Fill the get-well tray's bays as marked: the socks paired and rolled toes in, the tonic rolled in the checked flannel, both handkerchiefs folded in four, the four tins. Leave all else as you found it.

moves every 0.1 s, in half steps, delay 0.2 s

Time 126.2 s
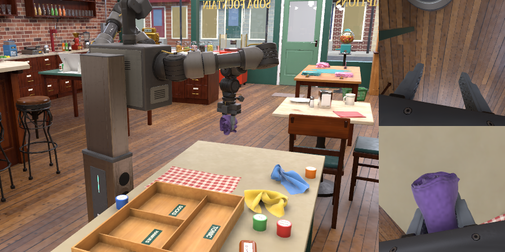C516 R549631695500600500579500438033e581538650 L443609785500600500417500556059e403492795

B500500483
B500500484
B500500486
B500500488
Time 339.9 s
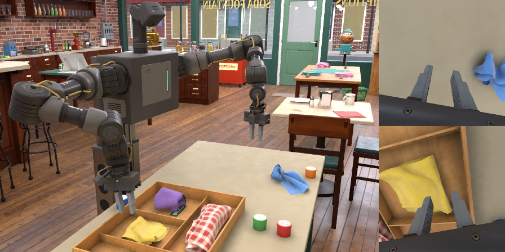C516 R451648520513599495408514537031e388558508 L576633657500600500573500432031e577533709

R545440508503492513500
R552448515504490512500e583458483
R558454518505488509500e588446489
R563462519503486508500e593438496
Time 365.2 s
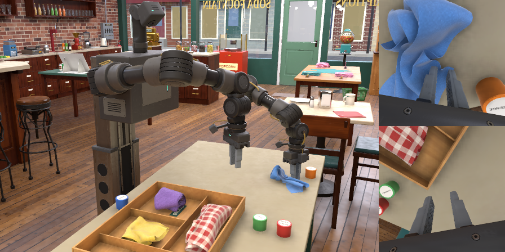C516 R541628563500600500462500593028e490538537 L614668622502600493585502553016e564575661

hold
hold
L498510501500502500497
L498510501500502500497
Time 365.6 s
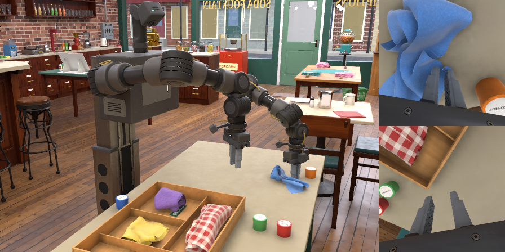C516 R541628563500600500462500593028e490538537 L614668622502600492585503553010e564575662

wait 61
L497508500
hold
hold
L498508501
hold
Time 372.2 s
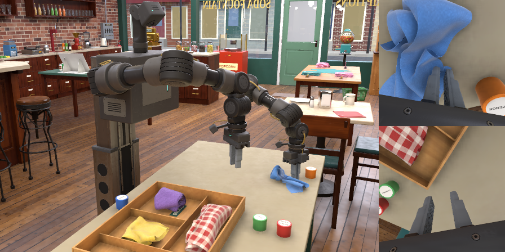C516 R541628563500600500462500593028e490538537 L614668622502600492585502553008e565575662

hold
hold
hold
hold
L498506501
L498504501
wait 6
L498502501
hold
hold
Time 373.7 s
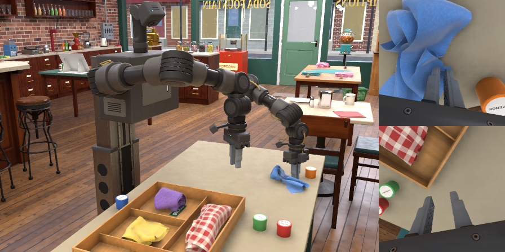C516 R541628563500600500462500593028e490538537 L614667622502600492585502553008e565575662

hold
hold
L497504500500500500504
hold
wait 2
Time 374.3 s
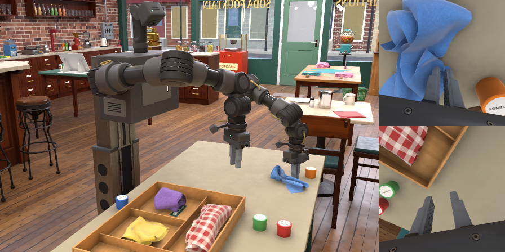C516 R541628563500600500462500593028e490538537 L614667622502600492585502553009e565574663

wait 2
L500502500498500501494
L500504500498500501494
L500504500500500500494
L498504501
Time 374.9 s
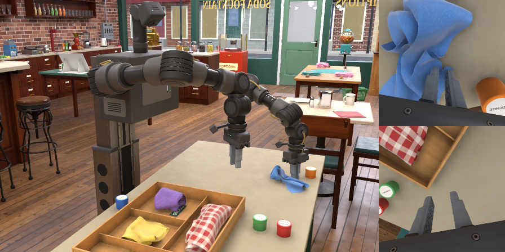C516 R541628563500600500462500593028e490538537 L614667622502600492585503553012e565574663

hold
hold
hold
hold
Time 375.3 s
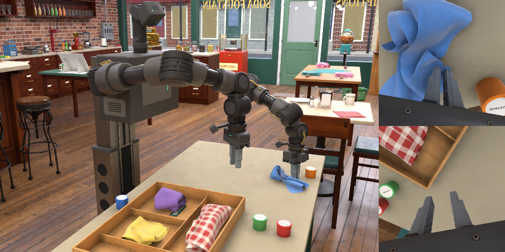C516 R541628563500600500462500593028e490538537 L614667622502600492585503553006e565574663

L500502500
hold
L500504500
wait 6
L498502501
hold
L500504500
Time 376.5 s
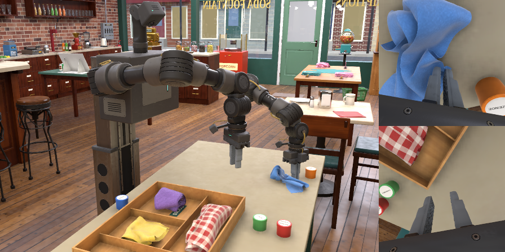C516 R541628563500600500462500593028e490538537 L614667622502600492585503553006e565574663

L500506500501500502490
L499504498
L499504498500500500500
L500504500
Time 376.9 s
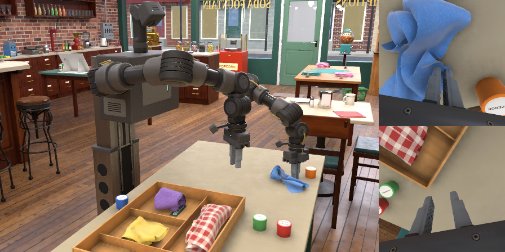C516 R541628563500600500462500593028e490538537 L614667622501600492585503553006e565575662

hold
L501504502
hold
hold
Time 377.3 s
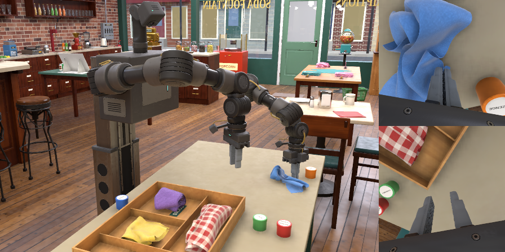C516 R541628563500600500462500593028e490538537 L614667622501600492585503553001e565574663

R500500500
L500504500
hold
hold
L499498506500502497500
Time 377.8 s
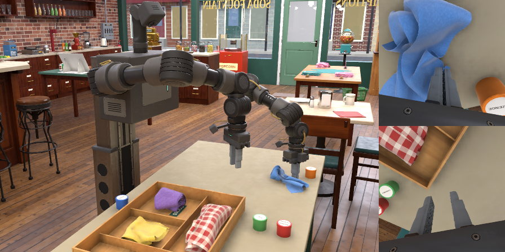C516 R541628563500600500462500593028e490538537 L614667622501600492585503553001e565574663

L500490510501504494500
L502480516498508491500
L502472519496512488500
L499474521496516485500
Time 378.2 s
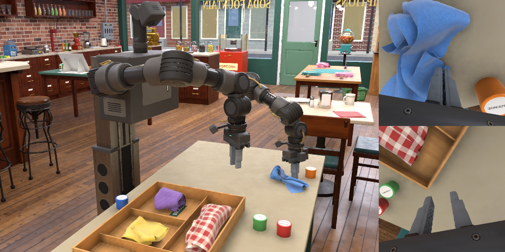C516 R541629562500600500462500593028e490538537 L614667623503600492586501552001e568572666

L497478522496516485500
L497484522497516487500
L498486524497516487500
L496488524497518487500
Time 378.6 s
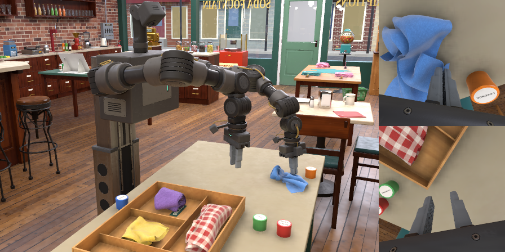C516 R541628563500600500462500593028e490538537 L614661628513598488590493542001e576564683

L496488524497518487500
L494490525500518487500
L494492525500518487500
L496494524499520488500
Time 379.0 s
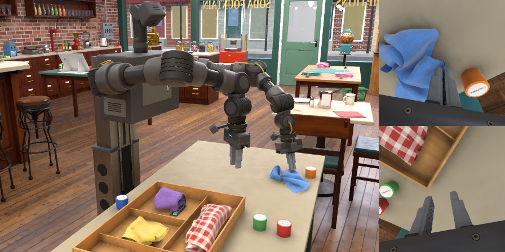C516 R541628563500600500462500593028e490538537 L613659632520597485594486532001e578561691

L494496522499518488500
L495496519500514490500
L495498514501510494500
L498500507500506497500
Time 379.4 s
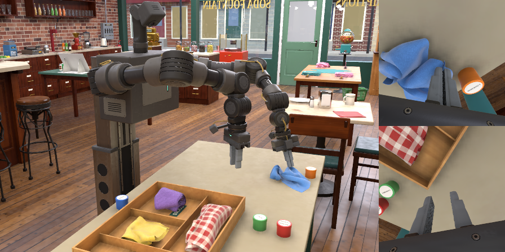C516 R541628563500600500462500593028e490538537 L612658637527594481595476518001e579559701

hold
hold
hold
L499500498
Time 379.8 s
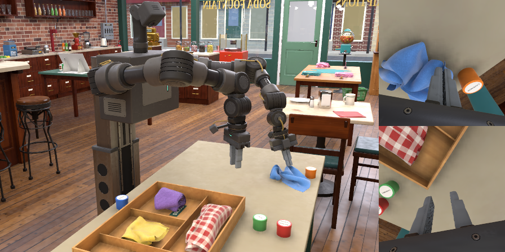C516 R541628563500600500462500593028e490538537 L612657638528594481596474515001e579558702

R501500502 L499498496500502500500 B500500502
R502500503 L499498493 B500500505
R505500506 L499500493 B500500507
R506500508500498500500 L497500490500502500500 B501500509
R507500510 L496500485 B501500511
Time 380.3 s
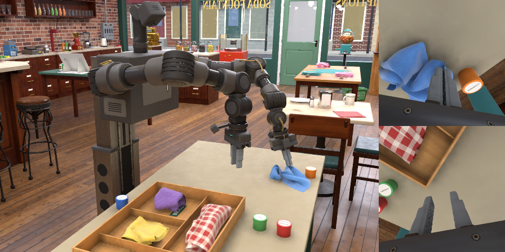C516 R543629564500600500462500592028e491538538 L612657639528594481596475515001e579558702

R507500510500498500500 L496500481500504500500 B501500514
R506500508500498500500 L494500475500504500500 B501500516
R506498508500498500500 L493500470500506500500 B501500517
R505500507500498500500 L494500463500506500500 B501500518
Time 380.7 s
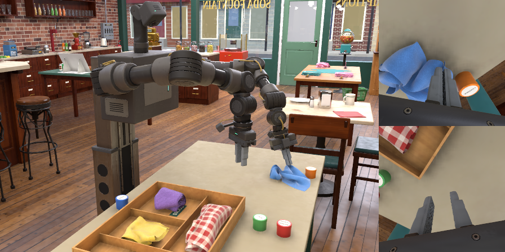C516 R549629570500600500456500590028e499538542 L612657642528594481595475517001e577559705

R505500507 L493500458500506500500 B501500520
R503500505500498500500 L492500455500508500500e496500462 B501500521
R503500505 L491500453500508500500e496500460 B501500522
R503500505 L490498450499508498500e496498455 B501500523
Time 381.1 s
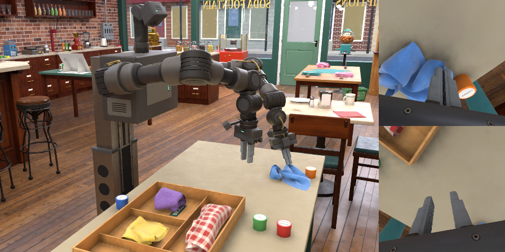C516 R555629578500600500450500587028e507538547 L612658644528594482595475518001e575560706

R503500505500498500500 L491500450499510498500 B501500524
L491500445500510500500 B502500524
R501500502 L490500444500510500500 B502500524
L491498439500510500500 B501500524
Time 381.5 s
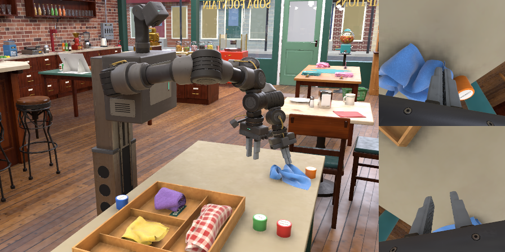C516 R561629586500600500444500583028e514539552 L612658645529594481595474518001e572560706

L490500440500510500500 B501500524
R498498501 L489498441500510500500 B501500523
L491498442499510498500 B501500523
R499500498 L491500445499510498500 B501500522
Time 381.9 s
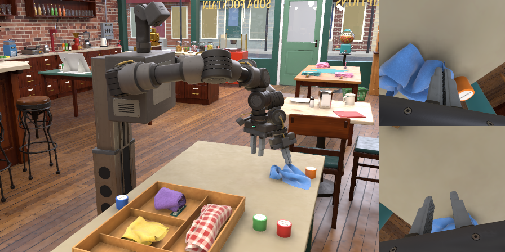C516 R567629595500600500438500579028e522539558 L612658645528594482595475518001e568561705

R498500496 L489500444500508500500 B502500521
R498500494500502500500 L491500445500508500500e490498448 B502500519
R497500493 L493500447502508499500e488498447 B501500517
R495500493 L494498453502508499500 B500500515
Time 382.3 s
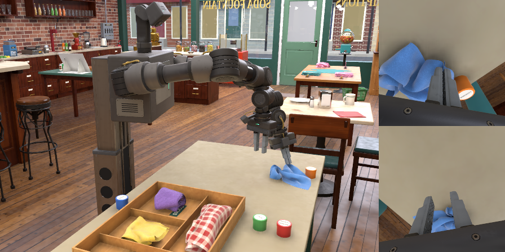C516 R572628603500600499433500574028e531538564 L612658644528594481595475518001e563563703

R494498494500502500500 L491498457500508500500 B501500514
R496498493 L493498462499508498500 B501500512
R497500492500502500500 L495500466500506500500 B501500510
R497502490 L497500470500504500500 B500500507
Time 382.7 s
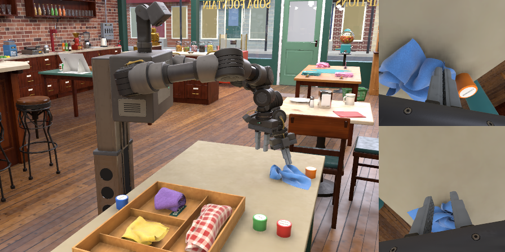C516 R573628607500600499431500572028e534538566 L612657642529594481595474517001e560563700

R496500489500502500500 L496498474500504500500 B500500505
R495498489 L495500478500504500500
R495498491500502500500 L497500484
R498500492 L499500490500502500500
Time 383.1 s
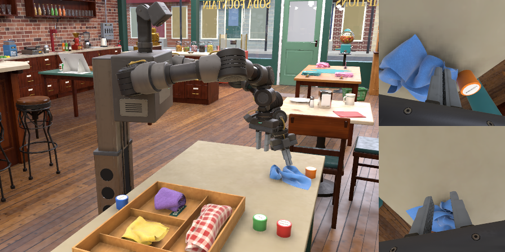C516 R574628607500600499431500572028e535538566 L612657639528594481595475515001e558564697

R498500494500502500500 L500500492
R496500495
L499500498
hold
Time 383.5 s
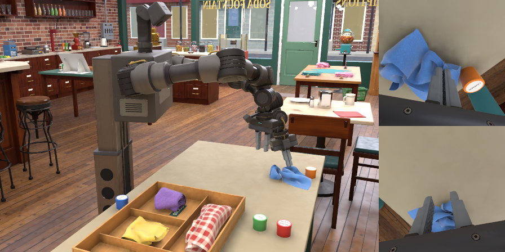C516 R573628606500600500431500573028e535538565 L612657638528594481596475515001e558565695

hold
hold
L493484504502502501500
L486466508505504503500
L479446515506508506500
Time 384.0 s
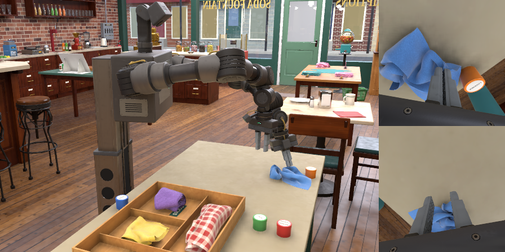C516 R573629606500600499432500573028e535538564 L611657638528594481596475514001e558564695

L472438519507508508500
L472430523509508508500
L470428524509508508500
L470430524507508508500
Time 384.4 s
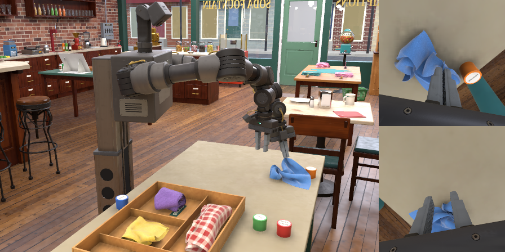C516 R573628606500600500432500573028e535538564 L606645641523596484597478508001e559554700

L472430523506506506500e499438523
L472430523506504506500e496438520
L472428525506504506500e494442523
L470430526504506507500e494444527
